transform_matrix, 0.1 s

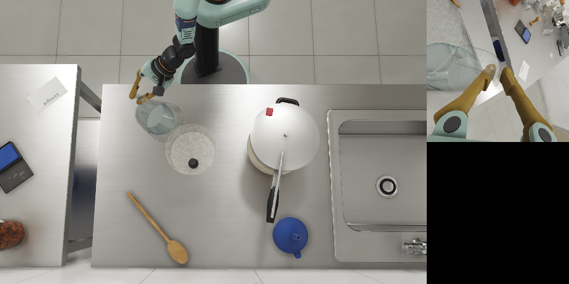R 274 -342 195, 14 -77 -62, -75 -50 44, 9. Camera 671 -248 1220, -18 6 -98, 37 93 -1
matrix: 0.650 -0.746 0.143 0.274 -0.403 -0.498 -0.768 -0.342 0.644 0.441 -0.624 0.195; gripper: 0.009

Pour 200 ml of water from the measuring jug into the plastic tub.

matrix: 0.659 -0.738 0.145 0.274 -0.399 -0.506 -0.765 -0.341 0.638 0.446 -0.628 0.199; gripper: 0.000
